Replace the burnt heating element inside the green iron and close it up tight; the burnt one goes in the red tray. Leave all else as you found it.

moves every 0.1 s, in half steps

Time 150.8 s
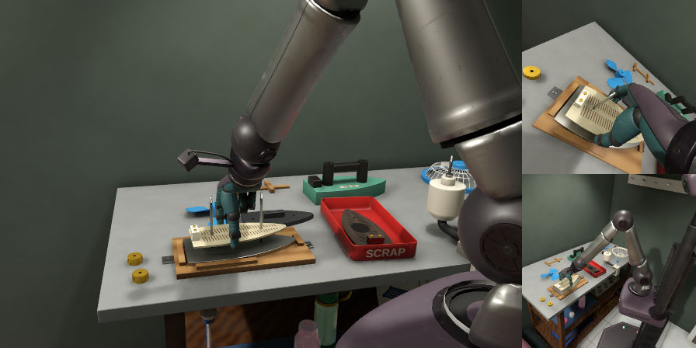C519 R485596443497600499474500597075t515502624i524592626m506591625r490543556l478542551e531472379

R504526499e472514505
R502520499t501516500i500493500m500492499e478512503
R502514499t500505500i500498500m500497500
Rt500499500i500501500m500501500
Rt500497500i500503500m500503500
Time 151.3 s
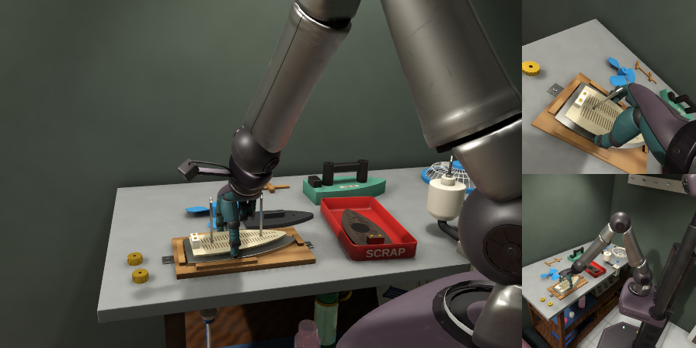C519 R485599443497600499474500597078t515499624i524594626m506592625r490543556l478542551e527474379

Rt500496500i500505500m500506500
Rt500495500i500506500m500508500r500498503l500498504
Rt500497500i500502500m500508501r500497504l500499503
Rm501507501r500499505l501498506
Ri500499500r500499503l501500503
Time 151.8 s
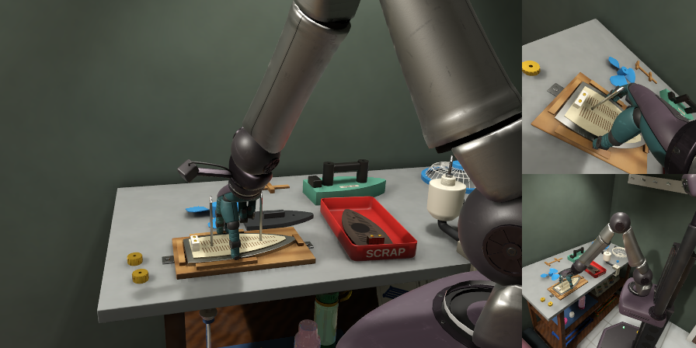C519 R485599443497600500474500597089t515495624i524598626m506599625r490541561l478540556e526474379

Rm501502500l500500503
R502498499r500500502l500500502
R502484499r500500502
R502466499r500500502
R504444499m500500501r500500502l501500501
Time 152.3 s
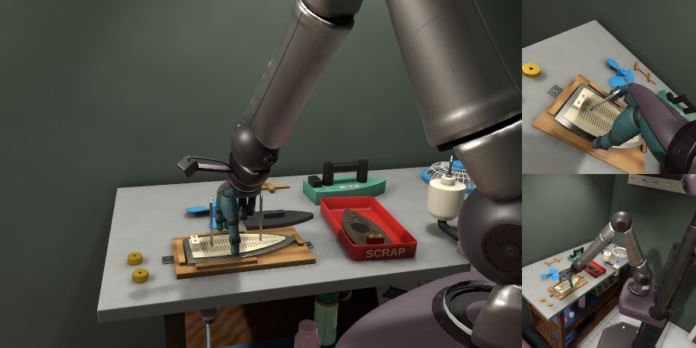C519 R485596443497600499474500597090t515495624i524598626m507601625r490540564l478540558e528474378

R504430499m500499500r500500502
R504422499m500498500r500500502
R502416499t500507500i500495499m500495499l500499501
R502410499505500503500t500513500i500489500m500488500
R505406503511502507500t500512500i500489500m500488500
